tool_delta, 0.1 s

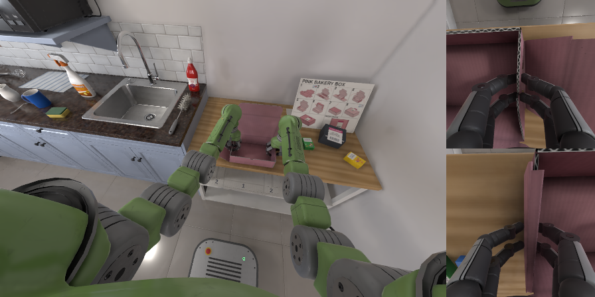R 300 709 507, 2 99 10, -99 0 16, 9, tips 19 -1 143, 18 24 145, -18 24 145, -18 -1 143. L 55 694 534, 7 100 -2, -97 7 22, 0, tips 18 5 145, 18 -8 142, -18 -9 144, -18 4 142. Base. Camera 1537, 0 80 60, 100 0 0

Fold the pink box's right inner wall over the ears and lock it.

R499501499500500500525t500481502i500512501m500512501r500480502 L500501504500500500500t500484491i500513495m500515493r500484492 B500500500
